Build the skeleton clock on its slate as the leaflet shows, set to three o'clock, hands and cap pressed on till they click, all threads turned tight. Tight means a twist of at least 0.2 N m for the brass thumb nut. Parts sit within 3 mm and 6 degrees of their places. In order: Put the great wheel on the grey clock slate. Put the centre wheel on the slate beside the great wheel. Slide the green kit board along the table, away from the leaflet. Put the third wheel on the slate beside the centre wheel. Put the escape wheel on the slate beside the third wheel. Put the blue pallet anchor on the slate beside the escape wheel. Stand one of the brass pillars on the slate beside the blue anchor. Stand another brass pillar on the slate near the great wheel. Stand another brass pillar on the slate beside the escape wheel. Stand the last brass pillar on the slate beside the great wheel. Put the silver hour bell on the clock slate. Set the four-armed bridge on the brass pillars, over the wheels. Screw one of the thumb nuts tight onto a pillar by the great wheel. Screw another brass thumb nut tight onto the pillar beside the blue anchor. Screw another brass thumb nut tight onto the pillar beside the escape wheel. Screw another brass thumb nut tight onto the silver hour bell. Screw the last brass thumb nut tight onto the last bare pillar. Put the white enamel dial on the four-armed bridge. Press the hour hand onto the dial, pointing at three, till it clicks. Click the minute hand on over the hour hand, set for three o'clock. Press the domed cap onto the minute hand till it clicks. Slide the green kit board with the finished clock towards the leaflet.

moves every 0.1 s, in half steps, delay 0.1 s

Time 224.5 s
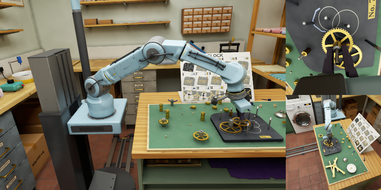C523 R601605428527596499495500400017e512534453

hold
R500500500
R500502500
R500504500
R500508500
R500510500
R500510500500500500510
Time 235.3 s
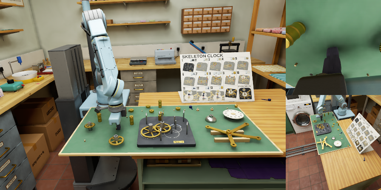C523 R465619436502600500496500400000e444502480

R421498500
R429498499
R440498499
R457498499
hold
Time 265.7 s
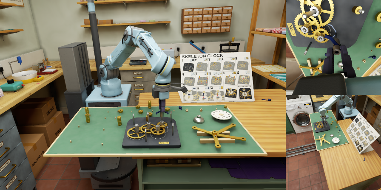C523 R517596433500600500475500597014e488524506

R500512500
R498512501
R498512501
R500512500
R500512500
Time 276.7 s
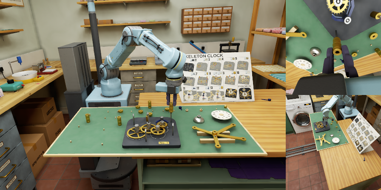C523 R530593439500600500410500544017e487523506

R500510500
R500510500
R500510500
R500510500
R500510500
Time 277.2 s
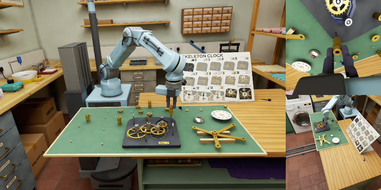C523 R530596439500600500410500544017e487524505

R500510500
R500510500
R500512500
R500512500
R500510500
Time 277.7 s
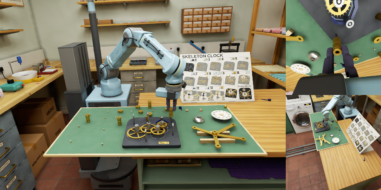C523 R530600439500600500410500544017e488525505

R500510500
R500510500
R500512500
R500512500
R500512500
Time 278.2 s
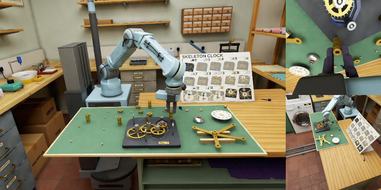C523 R530603439500600500410500544017e488525504

R500510500
R500510500
R500510500
R500510500
R500510500500500500510
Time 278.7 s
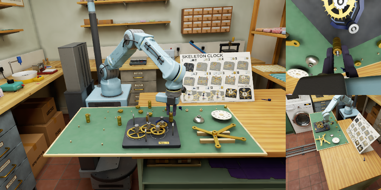C523 R530606439500600500410500544017e489527504

R500508500500500500507
hold
hold
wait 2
R502496499
R501490497
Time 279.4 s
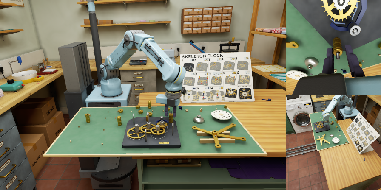C523 R530607439500600500410500544024e489527503

R502472499
R500452500500500500504
R500424500
R492410501
R462420506
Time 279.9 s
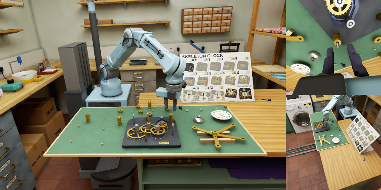C523 R530596439500600500410500544028e488524505

R430442512
R406472516e440442523
R398500519e438448521
R396516520
R396520520500502500500
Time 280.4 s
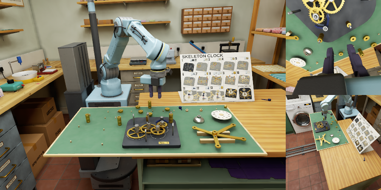C523 R511584442500600500410501544028e475510512

R394522521
R394522519
R396522518
R396522520
R396522520501502502500
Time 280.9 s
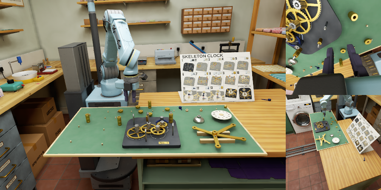C523 R482590447501600500410501544028e461501516

R394522519
R396522518
R398522519e449492502
R396524520
R396522518
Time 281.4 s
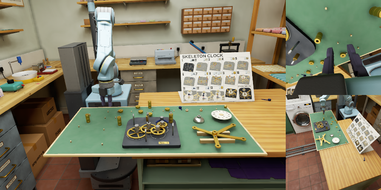C523 R453597452500600500411500545028e449498518

R406522516
R414524515500502500500
R440522512
R464520507
R484512502
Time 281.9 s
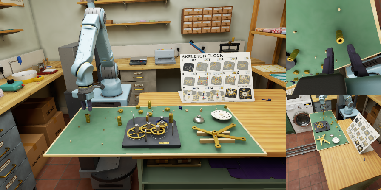C523 R429603456500600500411500546028e438498516

hold
hold
hold
R506504498
R511508496
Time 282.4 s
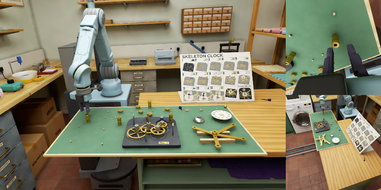C523 R427605456500600500411500546028e437499516

R509508496
R504506499
R500506500
R500510500
R498520501
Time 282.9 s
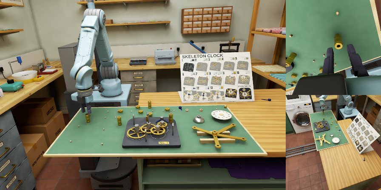C523 R428607455500600500411500546028e438500514

R499528503
R499524503
R498510501
hold
R500500500
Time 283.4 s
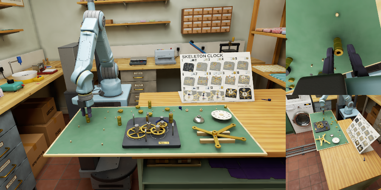C523 R428612456500600500411500546028e438502511

R500500500500500500472
hold
hold
hold
hold
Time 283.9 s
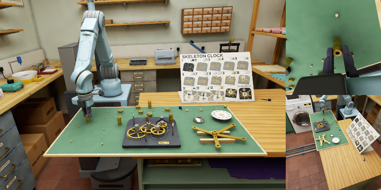C523 R428612456500600500411500546017e438502511

hold
hold
hold
R502480499
R506456498
R524438491
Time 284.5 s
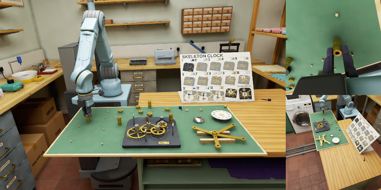C523 R428610455500600500411500546016e438501512

R549432483502502499500
R572440475
R584456473500502500500
R592466467500504500500
R595474468
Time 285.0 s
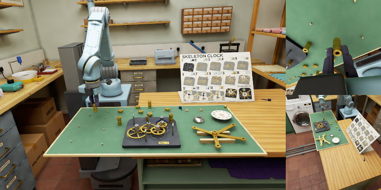C523 R443594451500600500412500547016e445497518

R597478468500502500500e534512487
R597478468500504500500
R597480468
R594486466500502500500
R589498469
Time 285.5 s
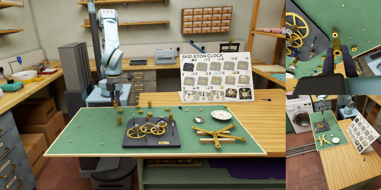C523 R469588443500600501413499550016e456501515

R576510475497502499500
R547520484497502499500
R524524491500502500500
R509518496
R502506499
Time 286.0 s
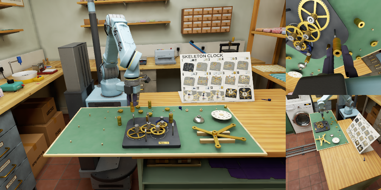C523 R486591437500600500414500551016e465508509

hold
hold
R500500500
R500502500
R499504498
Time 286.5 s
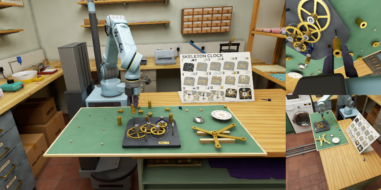C523 R487592437500600500414500552016e465508509

R499508498
R497510499
R498512501
R500510500
R500510500
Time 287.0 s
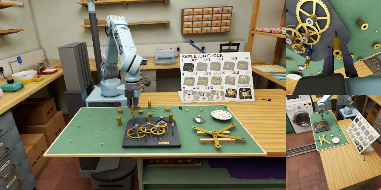C523 R486594437500600500414500552016e465509508

R500510500
R500512500
R500512500
R500512500
R500510500
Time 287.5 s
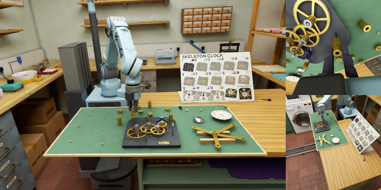C523 R486597437500600500414500552016e466510507

R500510500
R500510500
R500510500
R500510500
R500510500
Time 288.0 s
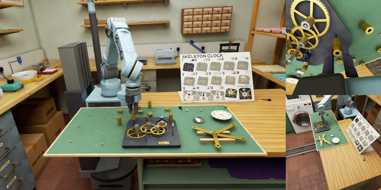C523 R486600437500600500414500552016e466511506

R500510500
R500512500
R500512500
R500510500
R500510500
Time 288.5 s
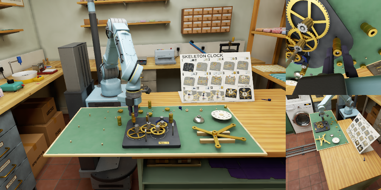C523 R486603437500600500414500552016e467512505

R500512500
R500512500
R500510500
R500510500
R500510500500500500510
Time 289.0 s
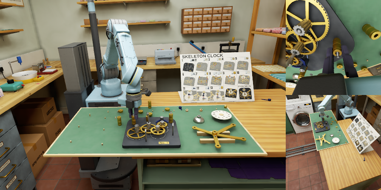C523 R486607437500600500414500552016e467513504

R500506500500500500507
hold
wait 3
R502498499
R504492499
R502474499
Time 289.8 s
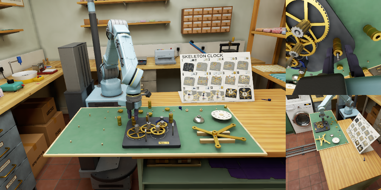C523 R487607437500600500414500552024e468514503

R500452500500500500504
R501426502
R504416511500498500500
R513432544500492500500e484456549
R522462580500488500500
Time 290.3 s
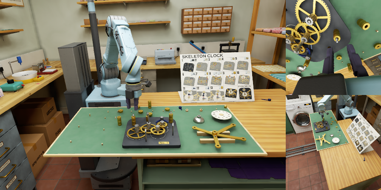C523 R487593438500600500414500551028e466508509

R526490597500486500500
R528506603500484500500
R526516602500484500500
R525518600500486500500
R527520601502484499500
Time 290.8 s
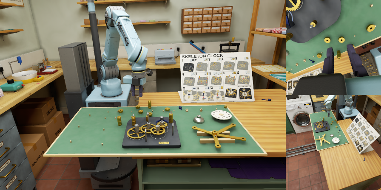C523 R493590463500600499408500539028e464496526

R527520601502484499500
R525520600500486500500
R526520602501486502500
R527518601501484502500
R527518599500484500500
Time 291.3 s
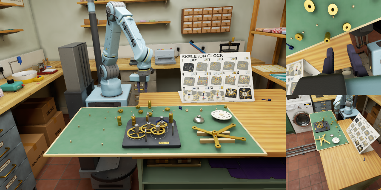C523 R500595491500600500403500526028e464490540

R526520602500484500500
R524520598500486500500
R524522591502486499500
R521520578502488499500
R515520556500490500500
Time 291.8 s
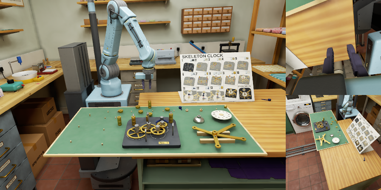C523 R507601518500600500401500512028e465488550

R509520535500494500500
R504512516
hold
hold
hold
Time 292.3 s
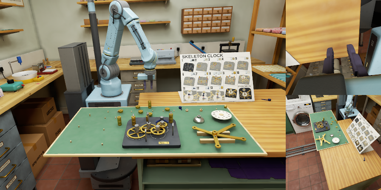C523 R509605527500600500400500507028e467488552

R500500500500498500500 B500499500
R500500500 B500491500
B500478500
B500464500
B500453500
B500447501
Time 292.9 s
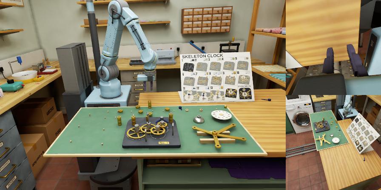C523 R509605518500600500400500506028e467488544

B500446501
B500452500
B501462500
B501476500
B499490500
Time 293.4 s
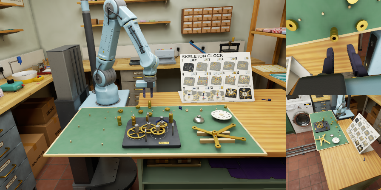C523 R507605491500600500400500506028e466488517

hold
hold
hold
R499500498
hold
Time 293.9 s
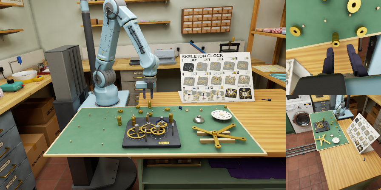C523 R507605489500600500400500506028e465488515

hold
R506504498
R509506496
R507508497
R502508499
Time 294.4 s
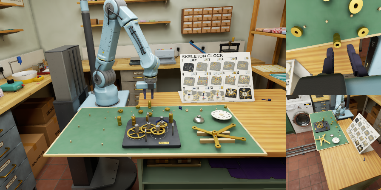C523 R508605488500600500400500506028e466489514

R500508500
R500510500
R500520500
R498528501
R498522501
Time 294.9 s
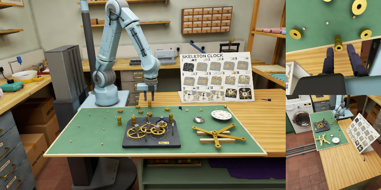C523 R508609488500600500400500506028e469490512

R498510501500502500500
hold
hold
R500500500500500500472
hold
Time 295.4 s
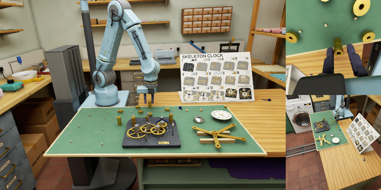C523 R508612488500600500400500507028e471491510

hold
hold
hold
hold
hold
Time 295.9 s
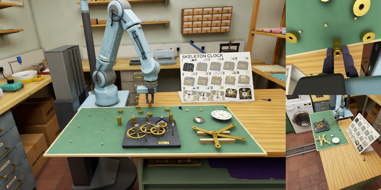C523 R508612488500600500400500507017e471491510

hold
hold
hold
R499500503
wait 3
R501478497
R502456493
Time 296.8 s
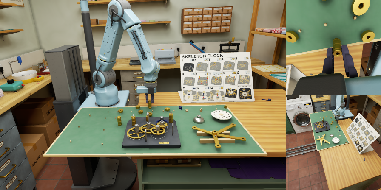C523 R508612489500600500400500507017e471491511

R506440472
R516436445
R522448421
R523464408
R524480401
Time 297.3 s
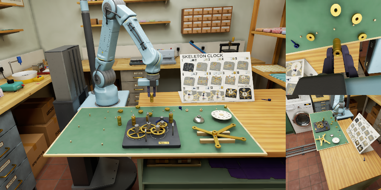C523 R511597478500600500400500507017e465489512

R526486398
R526490400
R526490400
R524490401500498500500
R524490399e521538436
